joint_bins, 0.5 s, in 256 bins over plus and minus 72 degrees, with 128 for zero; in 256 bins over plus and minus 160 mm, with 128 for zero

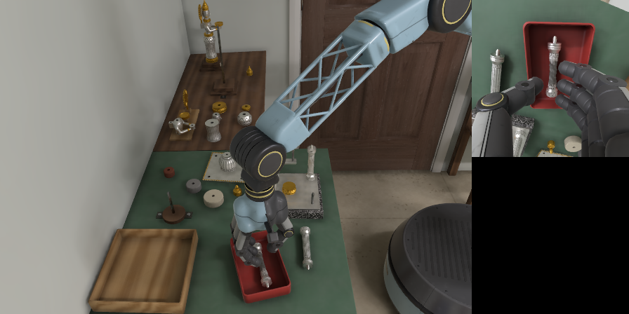R joints -41 60 8 59 -8 60 22, 683 623 75, 1 1 -100, 89 46 1, 21, tips 0 -23 175, 30 21 178, 0 21 178, -30 20 178. Torso joints 509. Camera 512 1175 808, 28 -73 -62, -95 -30 -8

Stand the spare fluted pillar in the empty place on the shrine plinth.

125 106 123 166 132 111 150 34 128 128 128 128 128 128 128 128 128 128 128 128 128
